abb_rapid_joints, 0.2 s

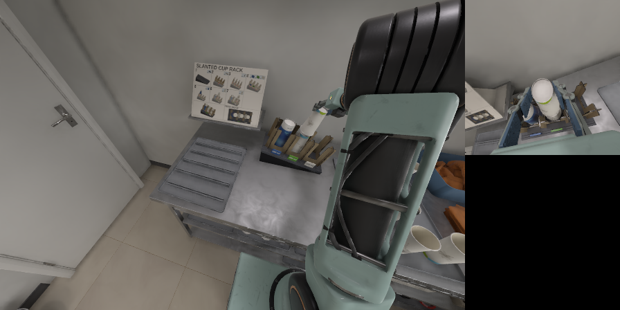R joints -20 27 -40 98 77 33 -63, 716 -49 1197, 74 14 -65, 1 -98 -20, 51. Torso joints 434. Base. Head 17 47. Camera -4 158 1570, 65 20 -73, 29 -96 0
MoveAbsJ [-20.1,27.0,-40.0,98.4,76.8,32.5,-63.3], vmax, fine, tool0;
g_MoveTo 51.2;
Set_torso [433.7];
Set_base [0.0,0.0,0.0];
Set_head [17.0,46.9];

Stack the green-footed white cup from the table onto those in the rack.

MoveAbsJ [-20.2,27.0,-39.9,98.6,77.1,32.3,-63.6], vmax, fine, tool0;
g_MoveTo 50.3;
Set_base [0.1,0.0,0.0];
